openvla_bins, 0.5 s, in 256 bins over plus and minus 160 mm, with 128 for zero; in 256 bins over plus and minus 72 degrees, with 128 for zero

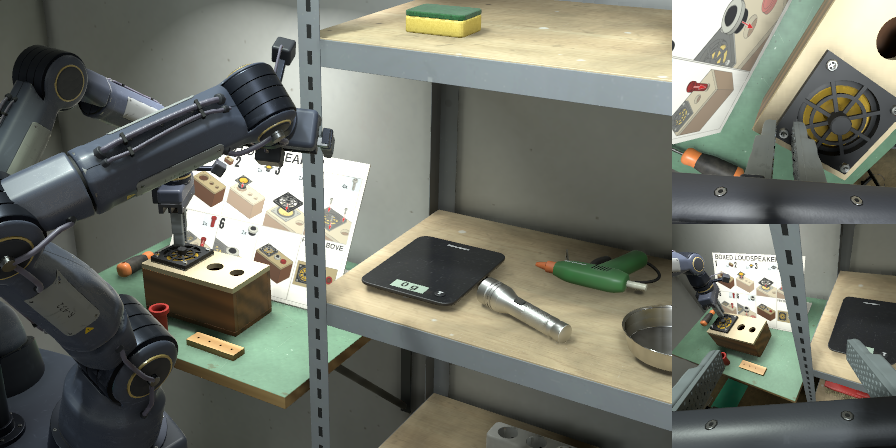R -70 -107 1274, 7 12 99, 99 12 -9, 110. L -308 27 1886, 2 92 39, -8 39 -92, 14. Base. Camera 876, -2 -92 -39

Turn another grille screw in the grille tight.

128 128 128 128 128 128 255 128 128 128 129 192 155 0 128 128 128
